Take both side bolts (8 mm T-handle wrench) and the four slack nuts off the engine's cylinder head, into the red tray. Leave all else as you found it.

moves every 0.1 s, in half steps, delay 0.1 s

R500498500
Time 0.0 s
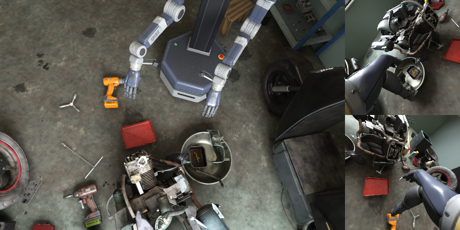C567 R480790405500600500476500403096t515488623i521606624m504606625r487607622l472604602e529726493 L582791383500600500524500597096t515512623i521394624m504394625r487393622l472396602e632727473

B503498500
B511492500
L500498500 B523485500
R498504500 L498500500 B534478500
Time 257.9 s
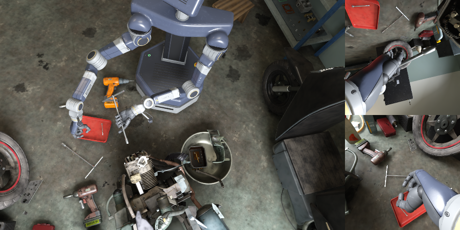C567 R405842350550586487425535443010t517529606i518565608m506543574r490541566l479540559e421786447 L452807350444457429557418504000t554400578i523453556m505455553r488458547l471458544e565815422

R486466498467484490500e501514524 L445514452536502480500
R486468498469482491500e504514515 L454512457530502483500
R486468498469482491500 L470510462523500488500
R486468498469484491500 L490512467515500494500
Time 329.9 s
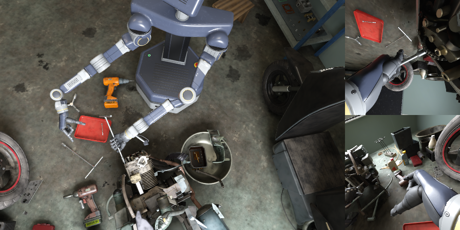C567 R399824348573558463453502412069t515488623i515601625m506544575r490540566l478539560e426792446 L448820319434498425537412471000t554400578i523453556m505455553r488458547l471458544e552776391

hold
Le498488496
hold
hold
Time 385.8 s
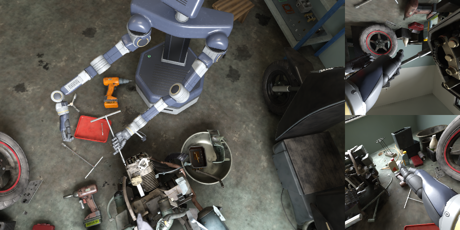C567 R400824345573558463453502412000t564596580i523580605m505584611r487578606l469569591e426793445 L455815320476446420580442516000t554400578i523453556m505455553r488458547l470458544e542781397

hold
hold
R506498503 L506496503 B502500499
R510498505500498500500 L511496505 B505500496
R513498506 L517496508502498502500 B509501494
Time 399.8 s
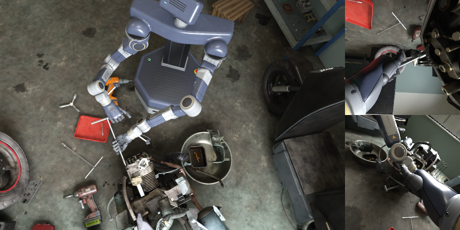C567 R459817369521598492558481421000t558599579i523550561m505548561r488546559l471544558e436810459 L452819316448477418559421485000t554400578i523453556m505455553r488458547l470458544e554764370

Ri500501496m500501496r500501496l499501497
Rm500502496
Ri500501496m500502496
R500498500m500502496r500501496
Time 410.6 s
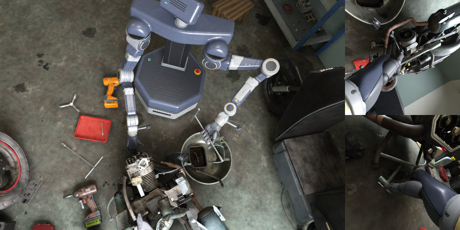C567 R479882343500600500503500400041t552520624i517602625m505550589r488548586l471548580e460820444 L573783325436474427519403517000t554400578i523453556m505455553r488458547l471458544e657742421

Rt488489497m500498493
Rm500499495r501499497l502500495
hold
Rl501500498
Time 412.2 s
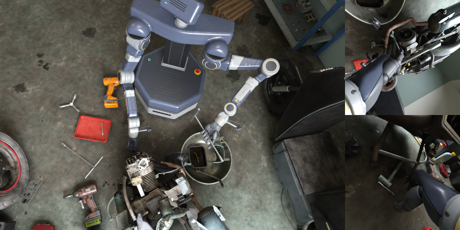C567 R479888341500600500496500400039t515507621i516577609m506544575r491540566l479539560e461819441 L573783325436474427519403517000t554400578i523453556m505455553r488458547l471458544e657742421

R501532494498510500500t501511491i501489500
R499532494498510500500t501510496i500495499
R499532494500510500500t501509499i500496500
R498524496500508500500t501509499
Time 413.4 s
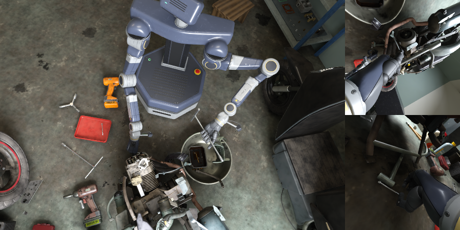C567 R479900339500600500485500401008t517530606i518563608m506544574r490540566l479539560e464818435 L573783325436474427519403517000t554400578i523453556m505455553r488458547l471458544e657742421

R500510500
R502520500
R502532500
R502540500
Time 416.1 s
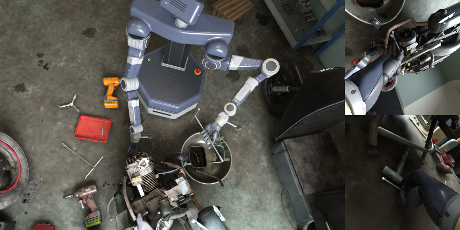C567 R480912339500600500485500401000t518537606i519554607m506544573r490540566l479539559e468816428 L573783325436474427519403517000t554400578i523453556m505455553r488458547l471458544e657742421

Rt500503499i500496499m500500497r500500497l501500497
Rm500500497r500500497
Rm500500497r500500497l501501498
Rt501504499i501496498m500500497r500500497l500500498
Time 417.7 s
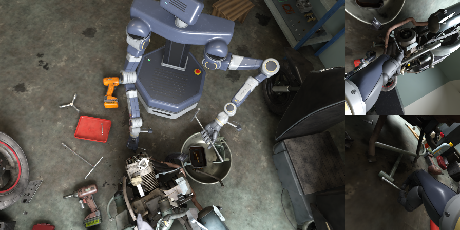C567 R479894345500600499484500401000t518537606i519553608m507545563r490542556l478542551e464821443 L573783325436474428519403517000t554400578i523453556m505455553r488458547l471458544e657742421

hold
R500498500
hold
R498498502500502500500
R483500508500508500500
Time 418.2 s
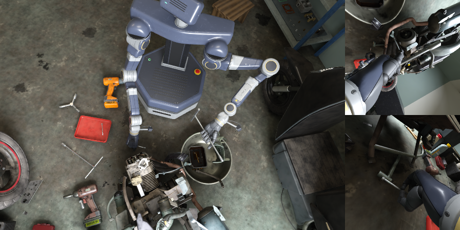C567 R479890346500600500485500401000t518537606i519553608m507545563r490542556l478542551e465822447 L573783325436474427519403517000t554400578i523453556m505455553r488458547l471458544e657742421

R462500518500516500500
R438498531500524500500
R419498541500532500500
R411498545500536500500
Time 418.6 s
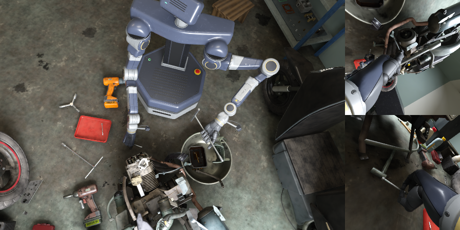C567 R471890350500600500474500404000t518537606i519553608m507545563r490542556l478542551e467823451 L573783325436474427519403517000t554400578i523453556m505455553r488458547l471458544e657742421

R411498545500536500500
R411498545500536502500
R411498545500536502500
R413498545502536500500
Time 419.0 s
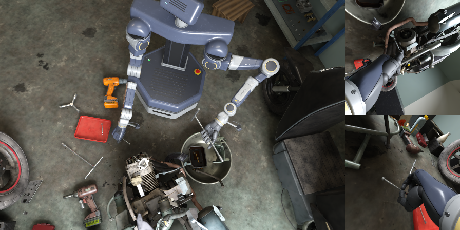C567 R451890359500600500448500414000t518537606i519553608m507545563r490542556l478542551e474824459 L573783325436474427519403517000t554400578i523453556m505455553r488458547l471458544e657742421

R413498545500536500500
R411498545500536500500
R411498545500536500500
R411498545500536500500
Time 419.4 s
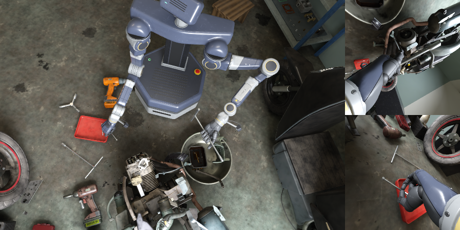C567 R432890369500600500427500432000t518537606i519553608m507545563r490542556l478542551e476825461 L573783325436474427519403517000t554400578i523453556m505455553r488458547l471458544e657742421

R413500545500536500500
R415500543502534502500e473498493
R421504540502532502500
R436520533500526500500
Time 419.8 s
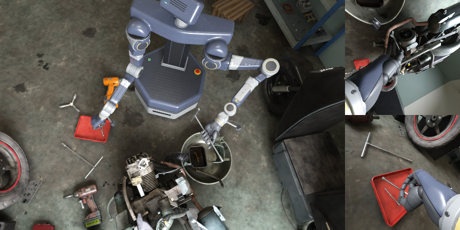C567 R412890379500600500412500453000t518537606i519553608m507545563r490542556l478542551e473824459 L573783325436474427519403517000t554400578i523453556m505455553r488458547l471458544e657742421

R455536521500518500500
R477552512
R492560503t499505498i501494496r500501499
R498556502500502500500
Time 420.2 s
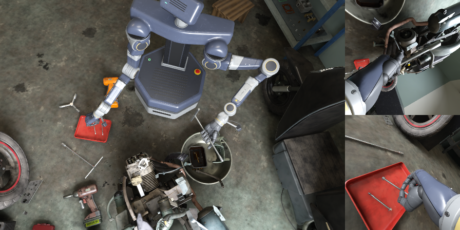C567 R402897384500600501406500467000t518537606i519553608m507545563r490542556l478542551e467823457 L573783325436474427519403517000t554400578i523453556m505455553r488458547l471458544e657742421

R500544500
R502532500
R500524500
R500518500
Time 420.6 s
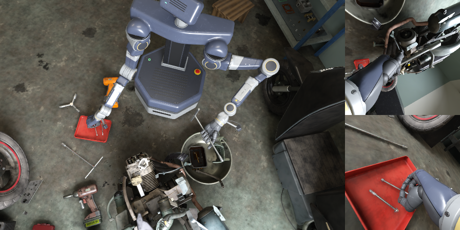C567 R402908384500600501405500467000t517537606i519553608m507545563r490543556l478542551e464822454 L573783325436474427519403517000t554400578i523453556m505455553r488458547l471458544e657742421

R500510500
R500504498
hold
hold
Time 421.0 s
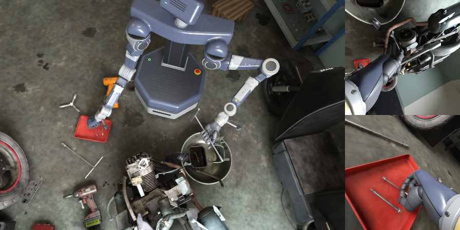C567 R402910384500600501405500467000t517537606i519553608m507545563r490543556l478542551e462822452 L573783325436474427519403517000t554400578i523453556m505455553r488458547l471458544e657742421

hold
Rt501502499i501497498
Rt499500500i500499500
Rt500498500i500502500
Rt500497500i499503500
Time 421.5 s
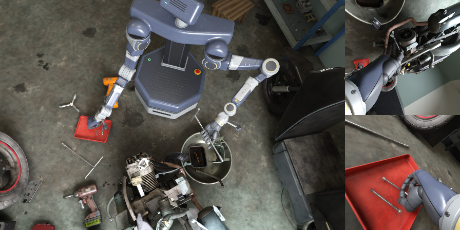C567 R402910384500600501405500467000t517537606i519553608m507545563r490543556l478542551e462822452 L573783325436474427519403517000t554400578i523453556m505455553r488458547l471458544e657742421

Rt500496501i499505500
Rt500493501i498511500m500499503r500499502l500499501
Rt500495500i498512500m500500506r501497503l501498505
Rt501497500i499511500m500500506r500498506l500499504
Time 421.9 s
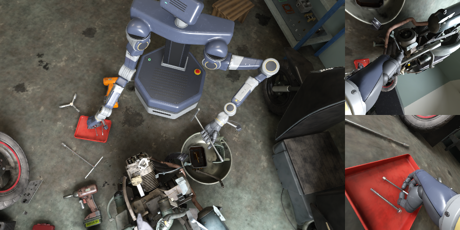C567 R402911384500600501405500467004t517532607i518558607m507544564r490543556l478541551e462822452 L573783325436474427519403517000t554400578i523453556m505455553r488458547l471458544e657742421

Rm500500506r500499504l501498504
Rm500499505l501499504
Rt500502499i500499500r500500505l501499504
Rt500504498i500495499m499500500r500500502l500501501
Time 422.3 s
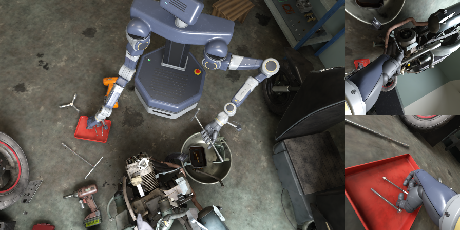C567 R402911384500600501405500467012t518529606i517569607m507544572r490540561l479539557e462822452 L573783325436474427519403517000t554400578i523453556m505455553r488458547l471458544e657742421

Rt501506497i501493498m500500497r500501498l501501498
Rt501505499r500500497
Rm500500497r500500497l501501498
R500494500t499494502i499502502m500500502r500499503l500499502
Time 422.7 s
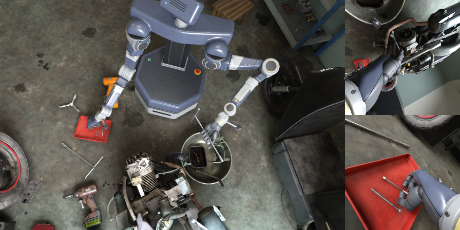C567 R402911384500600501405500467003t518535604i518562605m506543570r490541562l479540556e462822452 L573783325436474427519403517000t554400578i523453556m505455553r488458547l471458544e657742421

R500484502m500499503l500499504
R506472499498498498500t499493502i499504502m500499503r500499503l500499503
R513456493499498494500m500500502r500500502
R528444485498496486500t500498500m500501502
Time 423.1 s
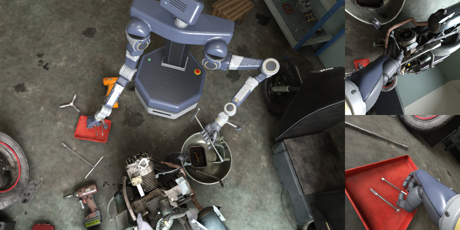C567 R402907384501600500406501467010t517529606i518565607m506543573r490539565l479539559e464823454 L573783325436474427519403517000t554400578i523453556m505455553r488458547l471458544e657742421

R547436475496492477500r500501501
R562434469495492471500
R566432465496490467500
R566432465496490467500e488498499
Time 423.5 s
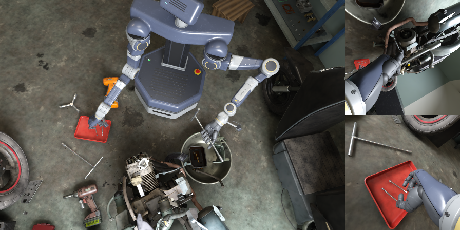C567 R412894379516599498408514463013t517527606i517566608m506543574r490540566l479539559e468824457 L573783325436474427519403517000t554400578i523453556m505455553r488458547l471458544e657742421

R566432465494490467500
R566434465496490467500
R566432465496490467500
R566432465496492465500 L496502498500502502500
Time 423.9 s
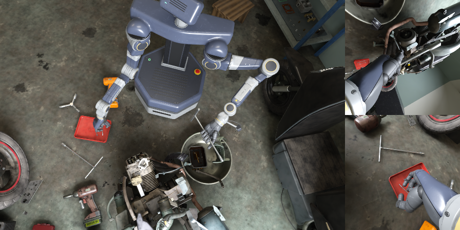C567 R428879371539592497417533455013t517527606i517566608m506543574r490540566l479539559e466823456 L573783325436474427519403517000t554400578i523453556m505455553r488458547l471458544e657742421

R566434465496492465500 L489508495499504508500
R566434463496490467500 L479518490496508516500
R564434465496490467500 L470528485492512521500
R566434465495492469500 L464536480489516527500
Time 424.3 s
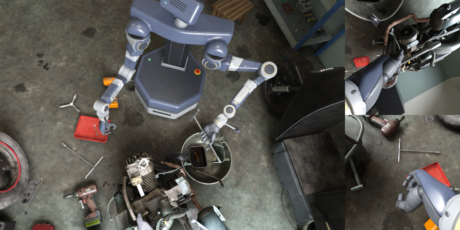C567 R443864364560580497431550448013t517527606i517566608m506543574r490540566l479539559e461821451 L571785323436469430526405519000t554400578i523453556m505455553r488458547l471458544e657752420

R568436465499494470500 L462538480489516527500
R572438468503494472500e477484467 L462538480489516527500
R572440468505496474500 L462536482489516527500
R574442468507498477500 L462536480489516527500
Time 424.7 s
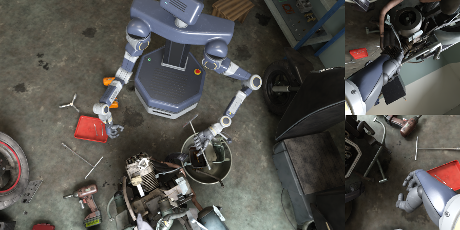C567 R459850356576565501446564445013t517527606i517566608m506543574r490540566l479539559e457819444 L563793319436449442547415523000t554400578i523453556m505455553r488458547l471458544e649784420

R576442468510498479500 L460536480489516527500
R578444470512498481500 L464532484491512523500
R580444471516500484500 L473524489494508517500
R583446473520502486500 L487512493497506512500
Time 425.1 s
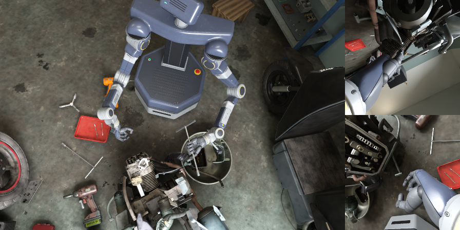C567 R476837350585552506458575449013t517527606i517566608m506543574r490540566l479539559e455815434 L555801315442433454565428524000t554400578i523453556m505455553r488458547l471458544e633802416

R583448473521502488500 L494504497
R583448473523502490500e507464434
R585448473523502490500e511460433
R585450473523502490500 L500496500500500498500
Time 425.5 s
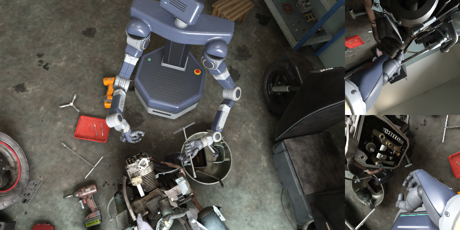C567 R495825344590542513465586463013t517527606i517566608m506543574r490540566l479539559e456808421 L553803314445429457570432523000t554400578i523453556m505455553r488458547l471458544e629805415

R585450473525502491500
R585450473525504491500
R585450475523504492500
R587460481521502492500
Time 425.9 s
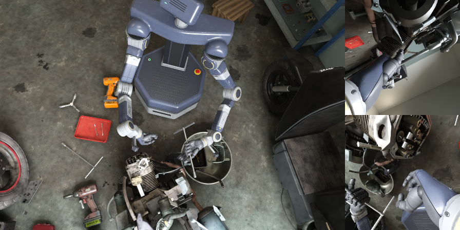C567 R514814338593533518470594481013t517527606i517566608m506543574r490540566l479539559e463799406 L553803314444429457569432523000t554400578i523453556m505455553r488458547l471458544e630805414

R590474490517502494500
R592492502511502495500
R595508512
R585518517e532506502
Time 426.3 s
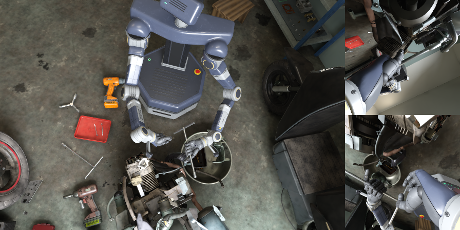C567 R534808335594527521474596494013t517527606i517566608m506543574r490540566l479539559e473792399 L553803314445429457569432523000t554400578i523453556m505455553r488458547l471458544e630805414

R563516515500500500500e522504502
R537510510
R515504506
hold
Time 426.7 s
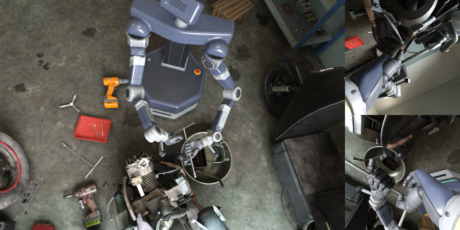C567 R549811338594526521474597495013t517527606i517566608m506543574r490540566l479539559e479793399 L553803314444429457569432523000t554400578i523453556m505455553r488458547l471458544e629805414

hold
hold
R518502504
R537508508
R543510511
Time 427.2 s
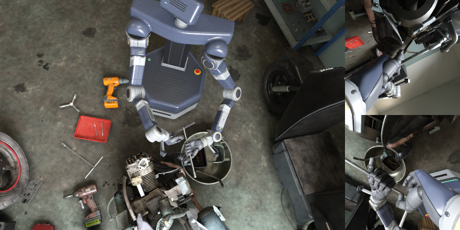C567 R551812339594526521474597494013t517527606i517566608m506543574r490540566l479539559e480793399 L553803314444429457569432523000t554400578i523453556m505455553r488458547l471458544e630805414

R539510510
R523506507
hold
hold
